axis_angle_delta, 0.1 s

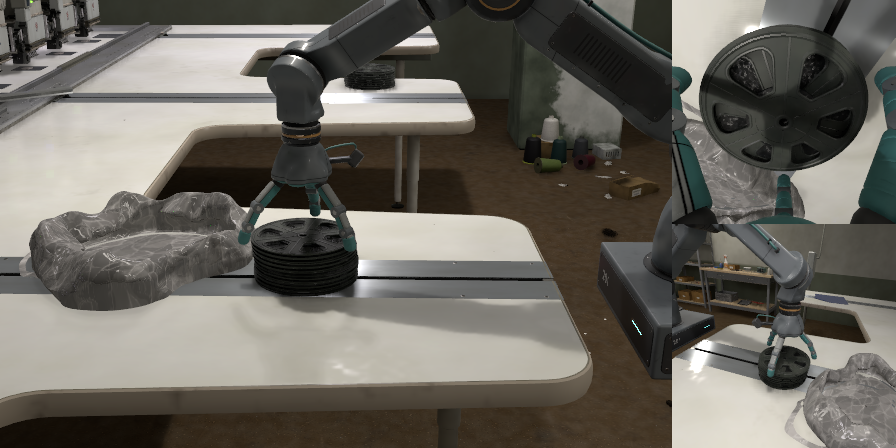R 656 -80 67, 0 0 -100, 14 99 0, 142, tips 0 -96 138, 82 47 139, -82 47 139. Camera 551 1206 552, 4 -94 -34, -100 -4 -1

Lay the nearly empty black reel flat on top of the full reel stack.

position: -0.1 0.0 2.5; thumb: 0.0 -1.4 -1.1; index: 1.3 0.8 -1.0; middle: -1.3 0.7 -1.0
